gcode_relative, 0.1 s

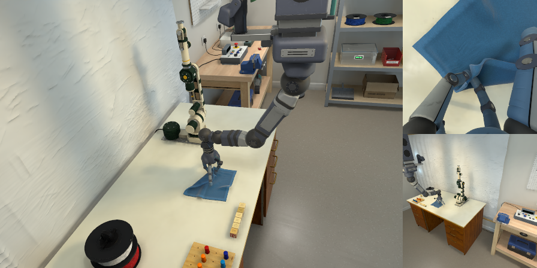R 393 -68 812, -9 2 -100, 99 12 -8, 2, tips 0 -7 149, 109 0 134, 0 12 148, -109 0 134. Base. Camera 4 1033 1894, 30 -76 -57, -95 -28 -12

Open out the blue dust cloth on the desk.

G91 G1 X1.0 Y-0.2 Z4.9 A-0.3 B-1.5 C0.0 S0.0
M100 (thumb) 0.0 -0.6 -0.9
M100 (index) -2.2 0.0 1.4
M100 (ring) 2.1 0.0 1.4
